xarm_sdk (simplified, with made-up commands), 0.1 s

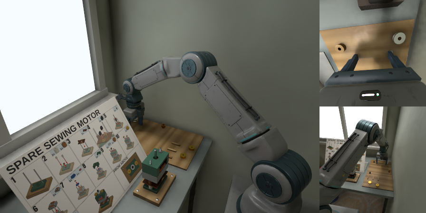R 652 -225 23, 0 0 -100, -3 -100 0, 90. Base. Camera 173 511 626, 37 -79 -48, -90 -43 1
arm.set_servo_cartesian([652.0, -225.5, 23.3, -179.8, 0.1, -1.8])
arm.set_gripper_position(694)
base.move(0.0, 0.0, 0.0)

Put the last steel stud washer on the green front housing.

arm.set_servo_cartesian([652.8, -241.5, 40.2, -179.4, 0.0, -1.8])
arm.set_gripper_position(386)
